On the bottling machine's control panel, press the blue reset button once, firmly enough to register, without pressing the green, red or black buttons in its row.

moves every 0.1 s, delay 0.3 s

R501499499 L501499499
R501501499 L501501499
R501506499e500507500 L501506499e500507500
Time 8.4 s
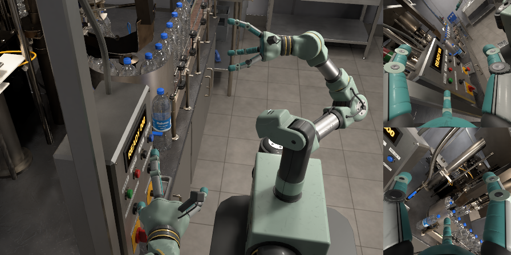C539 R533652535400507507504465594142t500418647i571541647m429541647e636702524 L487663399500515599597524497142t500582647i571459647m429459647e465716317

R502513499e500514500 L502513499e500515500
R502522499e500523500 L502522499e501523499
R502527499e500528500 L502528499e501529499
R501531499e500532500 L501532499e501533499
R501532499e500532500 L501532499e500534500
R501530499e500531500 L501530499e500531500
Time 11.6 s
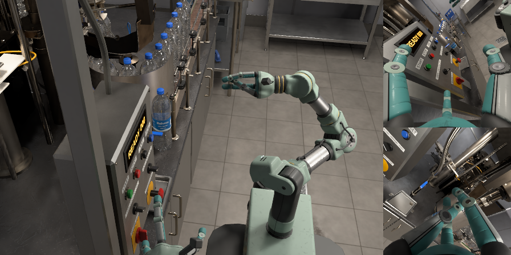C539 R533687535400507507504465594024t500529634i512512653m488506653e636737524 L487698399500515599597524497142t500582647i571459647m429459647e465751317

Rt500484507m501503483
Rt500494502i504503497m497502497
Ri502501498m498501498
R499499496501499500500t500499500m498501498
R493501488504498498500
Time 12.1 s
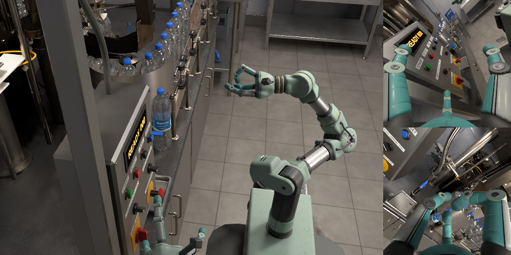C539 R533687535400507507504465594008t500502646i515509610m485508610e636737524 L487698399500515599597524497142t500582647i571459647m429459647e465751317

R484504476507495495500
R474508464511493492500
R466510454514491490500
R462511449515489489500
R460512448516489489500
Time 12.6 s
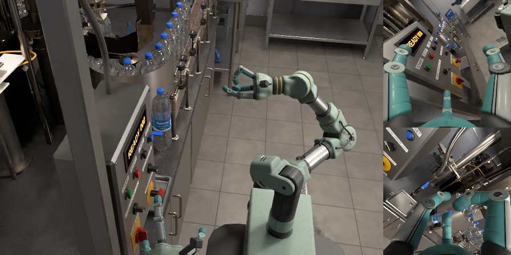C539 R530688531401510504500461592010t500500646i517509608m483509608e635736525 L487698399500515599597524497142t500582647i571459647m429459647e465751317

R460512448516488489500e473450512
R459512448516488489500
R459512448516488489500
R458511448516488489500
R456511449516488489500
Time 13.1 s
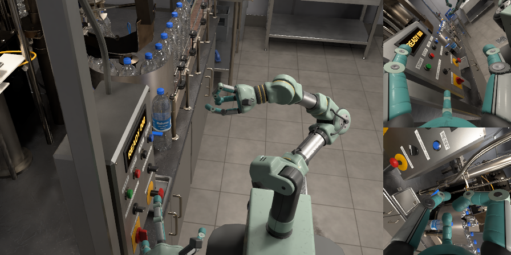C539 R515693512403525495481445581010t500500646i517509608m483509608e628720530 L487698399500515599597524497142t500582647i571459647m429459647e465751317

R455511450516488489500
R455510454515488490500
R457509460514489491500
R462506470512491493500e448456490
R469504480509493494500e456469495
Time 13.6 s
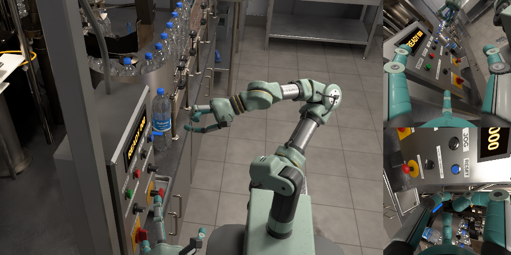C539 R497698492410542488460433563010t500500646i517509608m483509608e614694529 L487698399500515599597524497142t500582647i571459647m429459647e465751317

R481501490e470483499
R491500496
hold
hold
hold
